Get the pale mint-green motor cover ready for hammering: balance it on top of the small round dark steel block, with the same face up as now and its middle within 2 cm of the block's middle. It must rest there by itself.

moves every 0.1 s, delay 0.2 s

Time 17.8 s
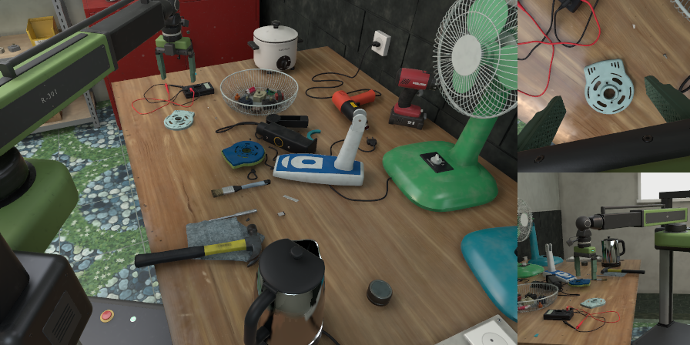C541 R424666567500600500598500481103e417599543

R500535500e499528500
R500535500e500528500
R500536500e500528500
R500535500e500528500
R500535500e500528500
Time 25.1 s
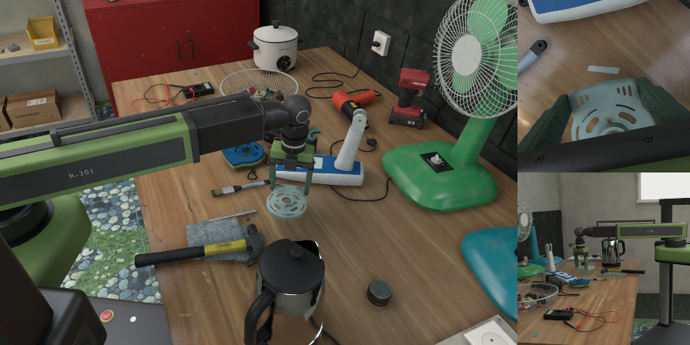C541 R525687441499600500598501481087e502620431

R544500445
R544500445
R544500445
R544500445
R544500444
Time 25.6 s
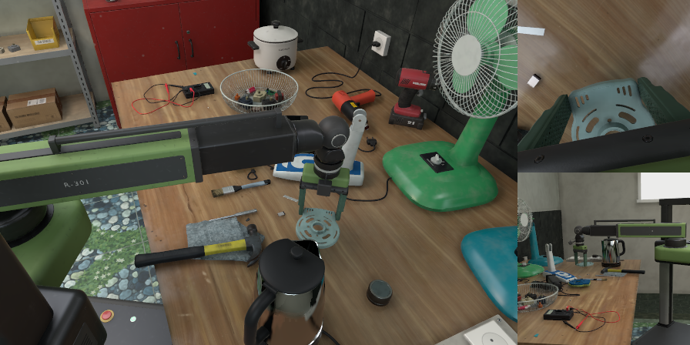C541 R545687415499600500598501481087e519620412

R543500444
R543500445
R541500448
R539500452
R531500460
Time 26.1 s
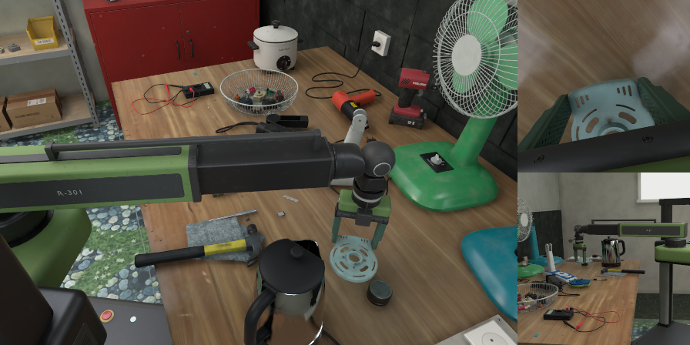C541 R562687394499600500598501481087e537620392

R524500470
R513500483
R506500492
hold
hold
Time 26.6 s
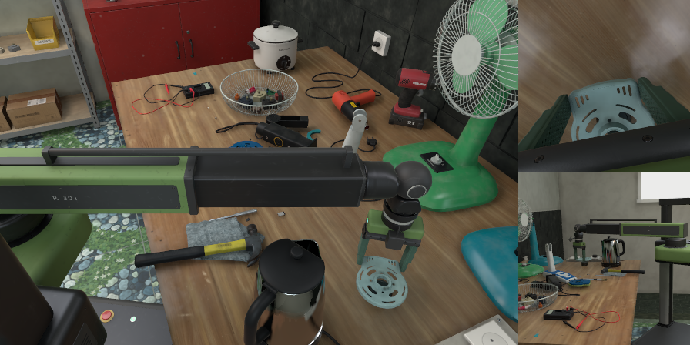C541 R572687382500600500598500481087e547620382

hold
R500502501
R500509501e500509500
R500516500e500516500
R500521500e500521499
R500518500e500518499
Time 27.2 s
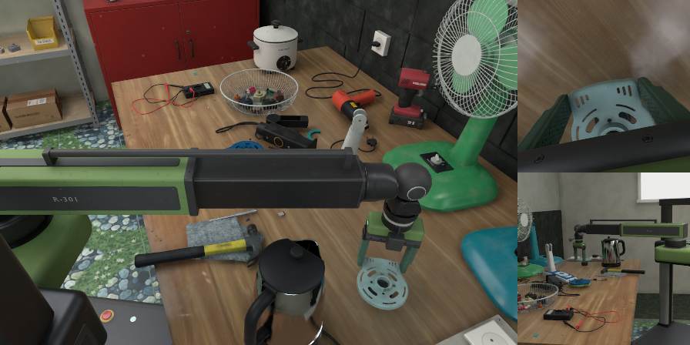C541 R572689382500600500598500481087e547622382

hold
hold
hold
R500500500500500500524
hold
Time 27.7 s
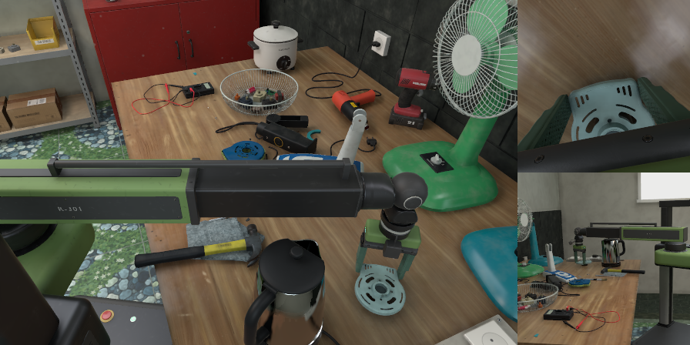C541 R572694382500600500598500481087e547627382

hold
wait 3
R500499500
R500494500e500494500
R500485500e500486500
R500475501e500478500
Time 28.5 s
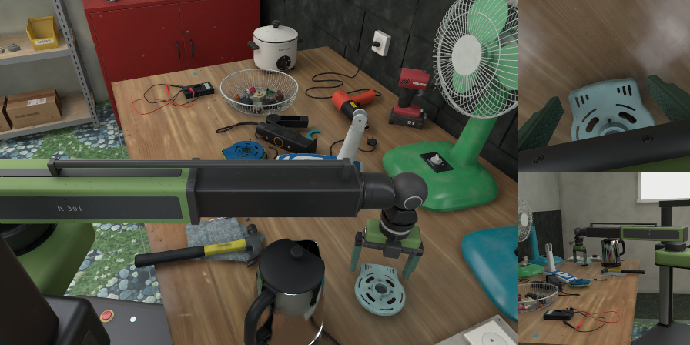C541 R571693382500600500598500481110e547626382

R500468501e500473500
R500464501e500471500
R500464500e500471499
R500466500e500472499
R500471500e500472499
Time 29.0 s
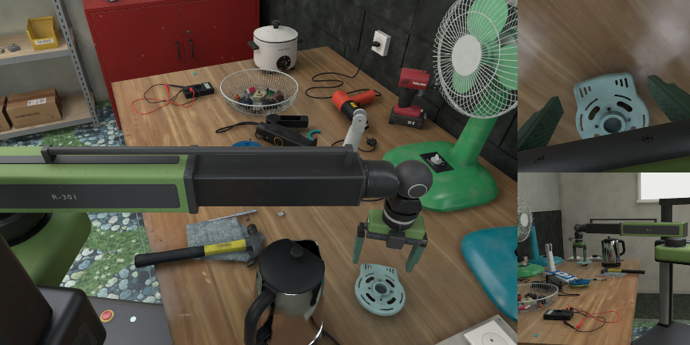C541 R571682382500600500598500481110e547615382

hold
hold
hold
hold
hold
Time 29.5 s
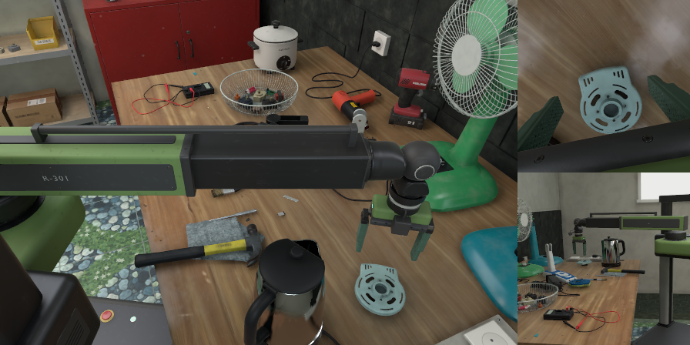C541 R571675382500600500598500481110e547608382

hold
hold
hold
hold
hold
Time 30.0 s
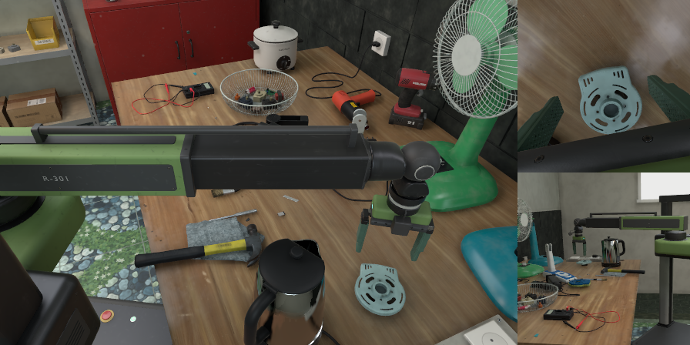C541 R571675382500600500598500481110e547608382

hold
hold
hold
hold
hold
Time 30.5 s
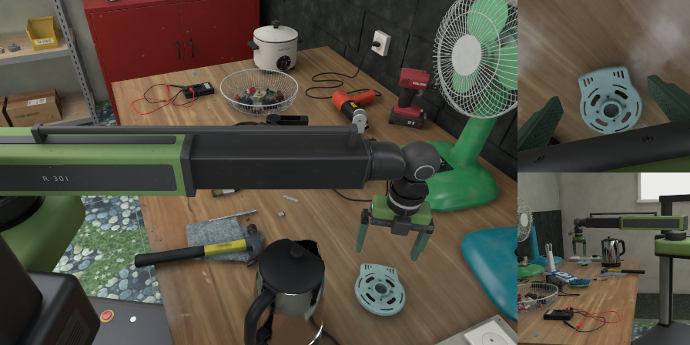C541 R571675382500600500598500481110e547608382

done
